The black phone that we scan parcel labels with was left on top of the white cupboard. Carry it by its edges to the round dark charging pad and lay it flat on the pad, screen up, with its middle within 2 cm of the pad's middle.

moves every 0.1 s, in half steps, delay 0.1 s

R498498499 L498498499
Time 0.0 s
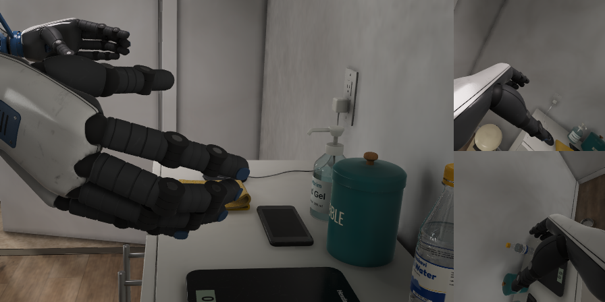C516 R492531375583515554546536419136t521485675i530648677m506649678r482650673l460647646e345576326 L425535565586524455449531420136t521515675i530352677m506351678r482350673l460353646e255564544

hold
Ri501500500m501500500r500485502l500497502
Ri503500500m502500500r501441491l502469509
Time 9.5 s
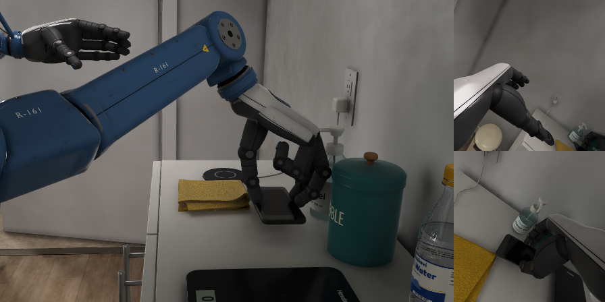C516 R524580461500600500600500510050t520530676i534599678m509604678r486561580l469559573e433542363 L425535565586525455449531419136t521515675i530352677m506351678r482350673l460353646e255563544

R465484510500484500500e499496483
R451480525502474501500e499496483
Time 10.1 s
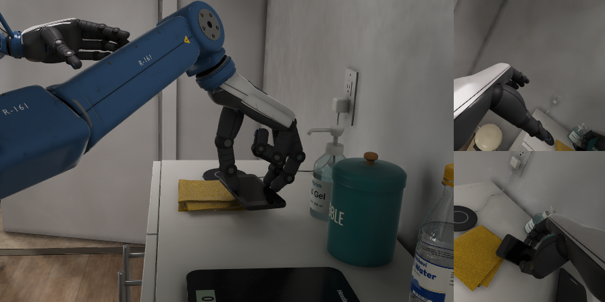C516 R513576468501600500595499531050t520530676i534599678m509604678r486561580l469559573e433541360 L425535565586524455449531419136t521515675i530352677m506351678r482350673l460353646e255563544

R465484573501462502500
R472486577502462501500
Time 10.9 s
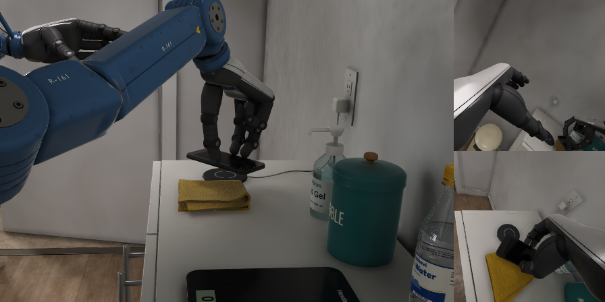C516 R503573500499600499565501576050t520530676i534599678m509604678r486561580l469559573e439536377 L425535565586525455449531419136t521515675i530352677m506351678r482350673l460353646e255563543

R498512581504464499500
R500518573504466499500
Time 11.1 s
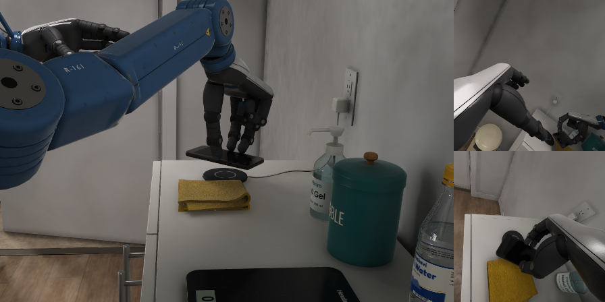C516 R502574507499600499556501583050t520530676i534599678m509604678r486561580l469559573e441533384 L425535565586525455449531419136t521515675i530352677m506351678r482350673l460353646e255563543

R502526561504470499500
R501534544502480499500
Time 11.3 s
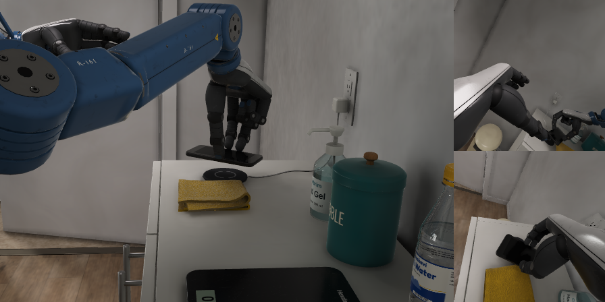C516 R502576515499600499545501589050t520530676i534599678m509604678r486561580l469559573e442532392 L425535565586525455450531419136t521515675i530352677m506351678r482350673l460353646e255563543

R499540529502488499500
R498538512
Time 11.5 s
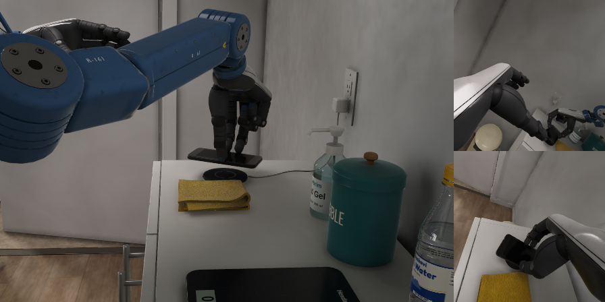C516 R503580522499600499534501594050t520530676i534599678m509604678r486561580l469559573e442531398 L425535565586525455449531419136t521515675i530352677m506351678r482350673l460353646e255563543

R499532502
R499524498
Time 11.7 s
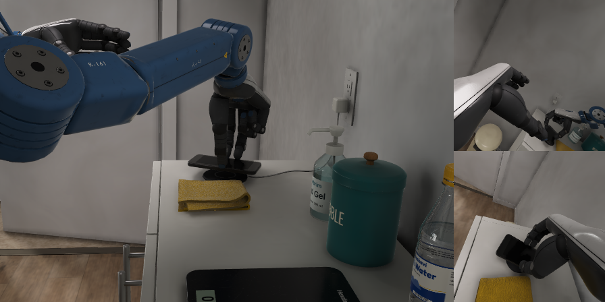C516 R503584524499600499532501595050t520530676i534599678m509604678r486561580l469559573e441532400 L425535565586525455449531419136t521515675i530352677m506351678r482350673l460353646e255563543

R499516498
R499506498
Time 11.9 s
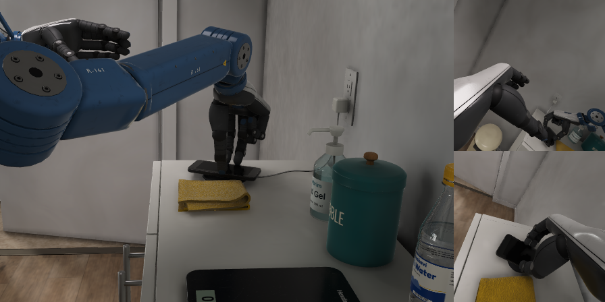C516 R503587524499600499532501595050t520530676i534599678m509604678r486561580l469559573e440534400 L425535565586525455449531419136t521515675i530352677m506351678r482350673l460353646e255563543

hold
hold
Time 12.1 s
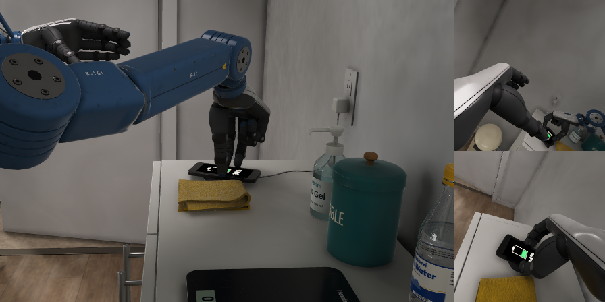C516 R503588524500600500532500595050t520530676i534599678m509603678r486561580l469559573e439534400 L425535565586525455449531419136t521515675i530352677m506351678r482350673l460353646e255563543

R499498498t503523494i499493498m499488496
R499494498t502503500i500508501m500504500r500497504l501498505
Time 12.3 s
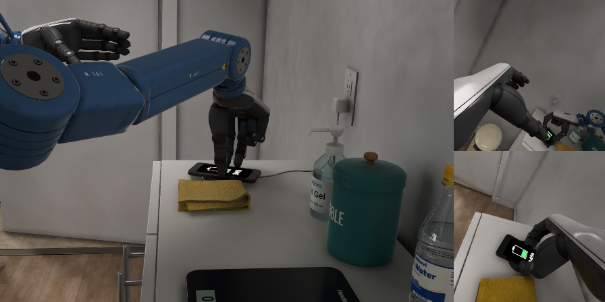C516 R503588524500600500532500595050t520530676i534599678m509603678r486561580l469559573e439535400 L425535565586524455449531419136t521515675i530352677m506351678r482350673l460353646e255563543

Rt502480501i500524502m500518501r500497510
Rt501472501i500529501m500519501r500497512l501497510
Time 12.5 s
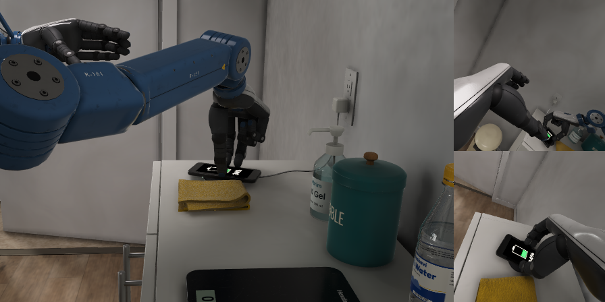C516 R503588524500600500532500595050t520531676i533600678m509604678r486560581l469558574e439535400 L425535565586525455449531419136t521515675i530352677m506351678r482350673l460353646e255563543

Rt500472500i500523499m500523500
R496494499t500487499m500513499r500500503l500499506
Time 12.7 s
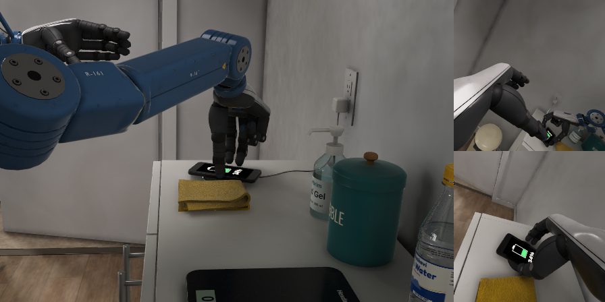C516 R503588524500600500532500595084t522515678i534621679m509619679r486558589l470556579e440534400 L425535565586525455449531419136t521515675i530352677m506351678r482350673l460353646e255563543

R497478497r500500502
R497462497502500499500
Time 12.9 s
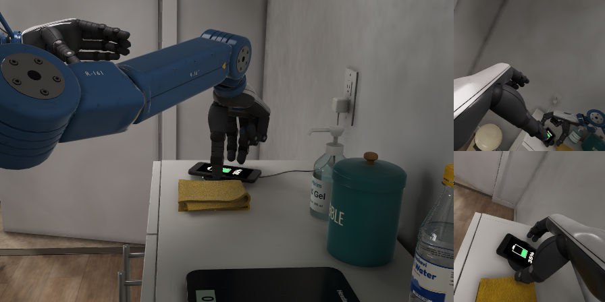C516 R503588524500600500532500595106t521503677i534630678m509630678r486557593l470555584e440534400 L425535565586525455449531419136t521515675i530352677m506351678r482350673l460353646e255563543

R495450494507500492500l501500500
R492450491513500485500e503504457
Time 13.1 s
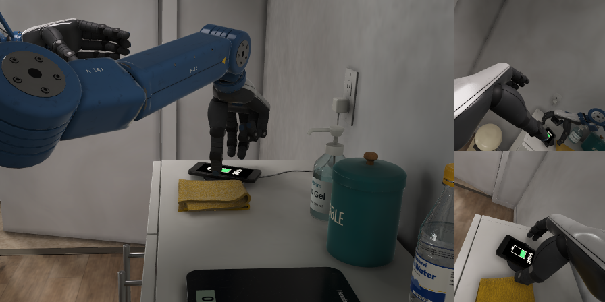C516 R503584524500600500532500595108t521502677i534631678m509631678r486557594l469555585e440534399 L425535565586524455449531419136t521515675i530352677m506351678r482350673l460353646e255563543

R488446486520500477500
R484446483523500474500
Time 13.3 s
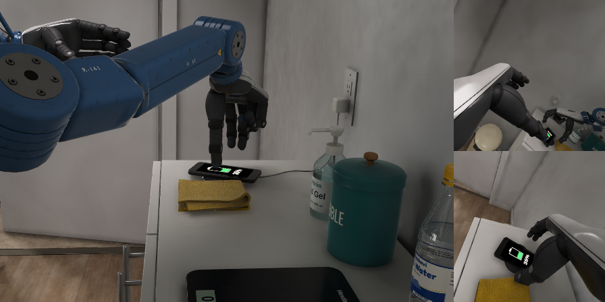C516 R502579524505600504532494595108t521502677i534631678m509631678r486557594l470555585e440534395 L425535565586524455449531420136t521515675i530352677m506351678r482350673l460353646e255563543

R480446483523500472500
R478448483523500472500
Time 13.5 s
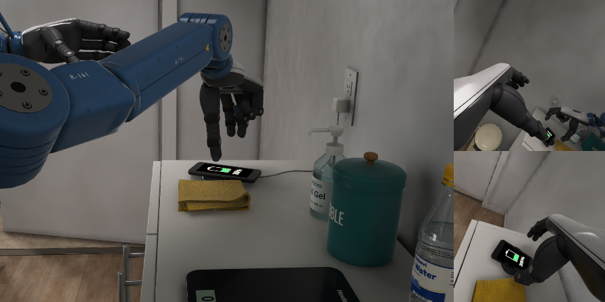C516 R502574522515598512531483594109t521502677i534631678m509632678r486557594l470555585e439537387 L425535565586524455449531420136t521515675i530352677m506351678r482350673l460353646e255563544

R475450480524500470500
R474452477524500470500
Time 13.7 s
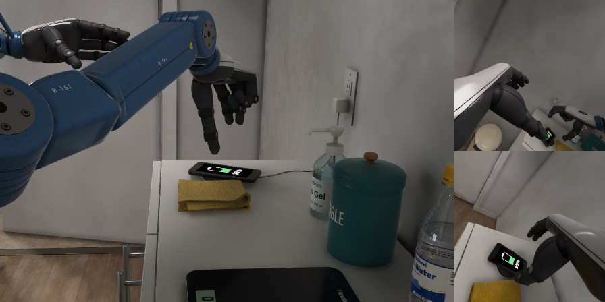C516 R500568521525595521529473592109t522502677i534631678m509632678r486557594l470555585e437541380 L425535565586524455449531420136t521515675i530352677m506351678r482350673l460353646e255563544

R470456474525500472500
R467460471525500472500
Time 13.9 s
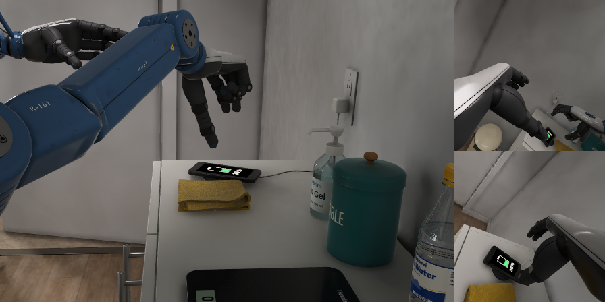C516 R498563520535589529525462589109t522502677i534631678m509632678r486557594l470555585e433545374 L425535565586524455449531420136t521515675i530352677m506351678r482350673l460353646e255563544

R464464468524500470500
R460468467524500470500
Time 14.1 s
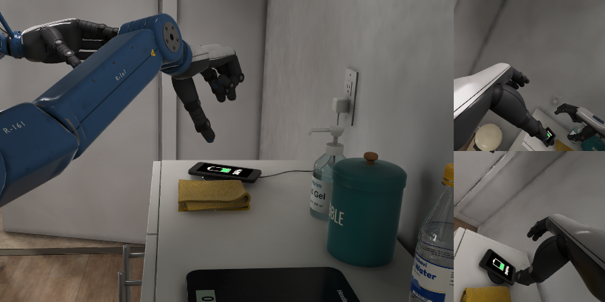C516 R496559518541584535522454586109t522502677i534631678m509632678r486557594l470555585e428551368 L425535565586524455449531420136t521515675i530352677m506351678r482350673l460353646e255563544

R458474466524500470500
R462480467521500473500
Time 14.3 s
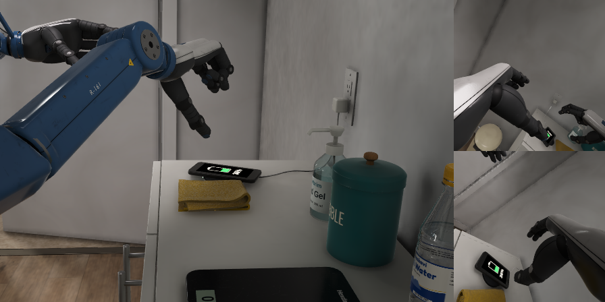C516 R492554515552574543515442580109t522502677i534631678m509632678r486557594l470555585e421557363 L425535565586524455449531420136t521515675i530352677m506351678r482350673l460353646e255563544

R474488477514500483500
hold
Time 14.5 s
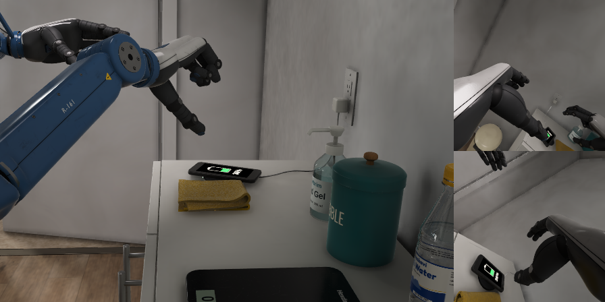C516 R489552512557567548510436576109t522502677i534631678m509632678r486557594l470555585e413563359 L425535565586524455449531420136t521515675i530352677m506351678r482350673l460353646e255563544

R501500498501500498500
hold
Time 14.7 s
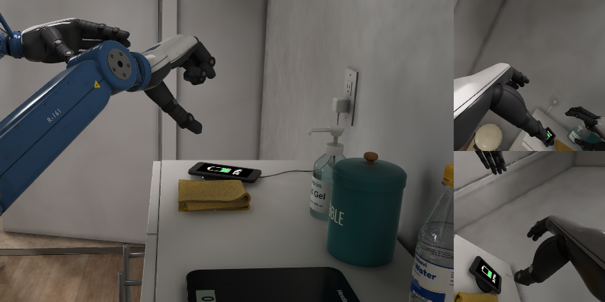C516 R487550510560562551507433574109t522502677i534631678m509632678r486557594l470555585e410564358 L425535565586524455449531420136t521515675i530352677m506351678r482350673l460353646e255563544

R498498499
hold
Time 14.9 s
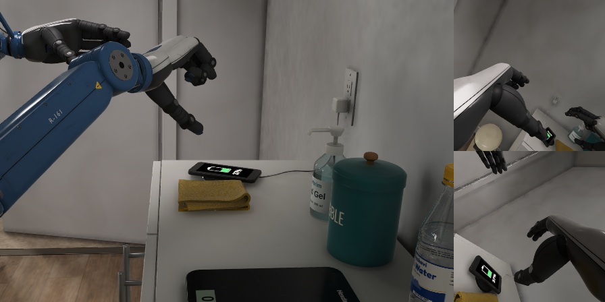C516 R487551511560562550507433574109t522502677i534631678m509632678r486557594l470555585e411564358 L425535565586525455449531419136t521515675i530352677m506351678r482350673l460353646e255564544

hold
hold
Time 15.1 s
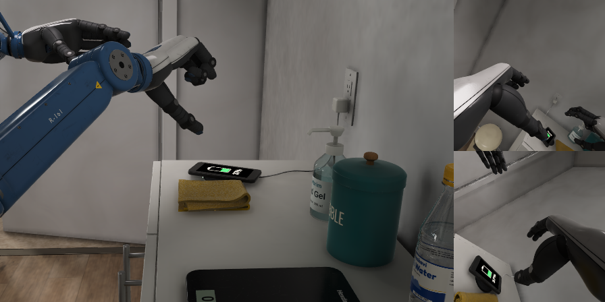C516 R487551511560562550507433574109t522502677i534631678m509632678r486557594l470555585e411564358 L425535565586524455449531420136t521515675i530352677m506351678r482350673l460353646e255563544

R499498498
hold
hold
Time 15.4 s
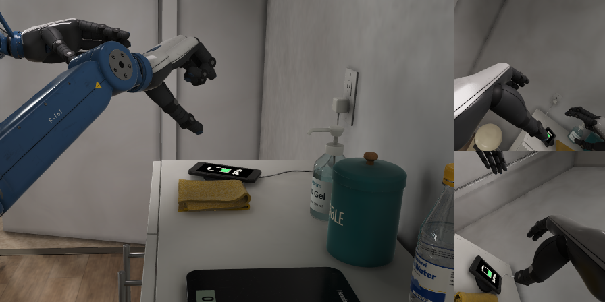C516 R487551511560562550507433574109t522502677i534631678m509632678r486557594l470555585e411564358 L425535565586525455449531419136t521515675i530352677m506351678r482350673l460353646e255564544

hold
hold
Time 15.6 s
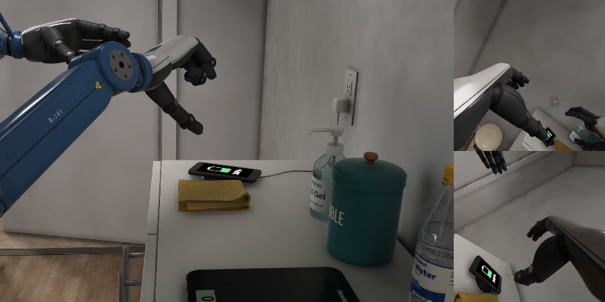C516 R487551511560562550507433574109t522502677i534631678m509632678r486557594l470555585e411564358 L425535565586524455449531419136t521515675i530352677m506351678r482350673l460353646e255563544

hold
hold
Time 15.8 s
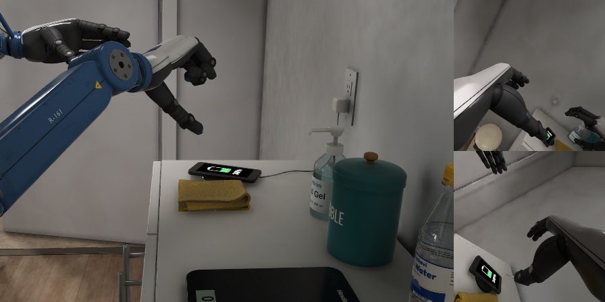C516 R487551511560562550507433574109t522502677i534631678m509632678r486557594l470555585e411564358 L425535565586524455449531419136t521515675i530352677m506351678r482350673l460353646e255563544

hold
hold
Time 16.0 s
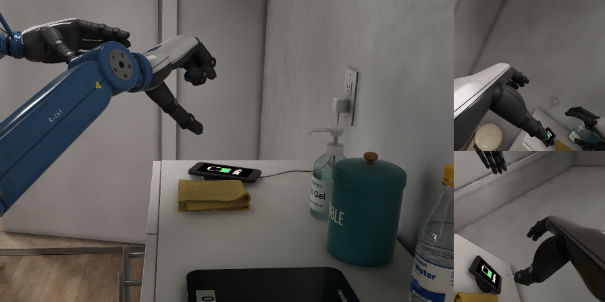C516 R487551511560562550507433574109t522502677i534631678m509632678r486557594l470555585e411564358 L425535565586525455449531419136t521515675i530352677m506351678r482350673l460353646e255563544

done
